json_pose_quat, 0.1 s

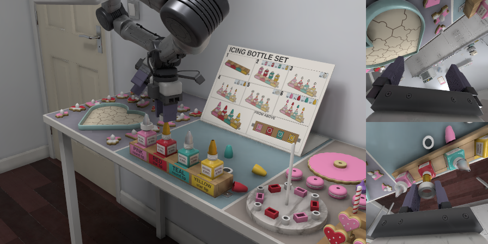R 251 -138 159, 0 0 -100, 57 -82 0, 35. L 114 180 140, -50 -59 -64, 19 -79 59, 94. Base. Camera 363 -1196 570, -6 92 -38, 100 6 0
{"right": {"position": [0.251, -0.138, 0.159], "rotation": [0.001, -0.955, -0.296, 0.000], "gripper": 0.035}, "left": {"position": [0.114, 0.180, 0.140], "rotation": [0.325, 0.905, 0.003, -0.276], "gripper": 0.094}, "base": [0.000, 0.000, 0.000]}

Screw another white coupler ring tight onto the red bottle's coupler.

{"right": {"position": [0.251, -0.138, 0.154], "gripper": 0.026}}
